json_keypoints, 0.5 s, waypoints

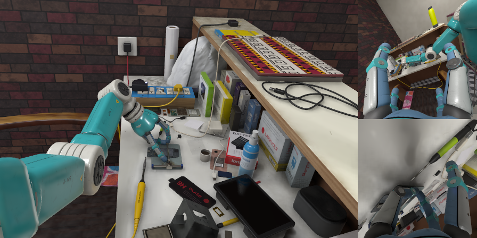R 587 -539 19, -2 -68 -73, -15 -72 68, 0, tips 0 -5 121, 76 0 122, 0 5 122, -80 0 119. L 337 63 326, 8 -99 -7, -95 -10 31, 126, tips 0 73 123, 73 0 123, 0 -73 123, -73 0 123. Camera -131 -443 528, 85 -16 -51, -14 -99 7
{"right": {"points": [588.8, -456.6, 106.6, 588.3, -531.5, 12.4, 585.2, -545.9, 25.9], "thumb": [0.0, -4.9, 120.8], "index": [75.9, 0.0, 122.1], "middle": [0.0, 5.4, 121.7], "ring": [-79.8, 0.0, 119.4]}, "left": {"points": [327.1, 182.5, 333.9, 267.8, 56.0, 348.3, 406.1, 70.4, 303.4], "thumb": [0.0, 72.7, 123.1], "index": [72.8, 0.0, 123.1], "middle": [0.0, -72.8, 123.1], "ring": [-72.8, 0.0, 123.1]}}

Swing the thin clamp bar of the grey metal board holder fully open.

{"right": {"points": [571.1, -454.1, 80.5, 588.6, -534.1, -7.7, 582.5, -547.7, 5.7], "thumb": [0.0, 17.0, 102.4], "index": [75.6, 0.0, 122.2], "middle": [0.0, -27.3, 88.6], "ring": [-75.3, 0.0, 121.9]}, "left": {"points": [328.4, 180.2, 334.4, 269.1, 53.6, 348.5, 407.3, 68.2, 303.5]}}
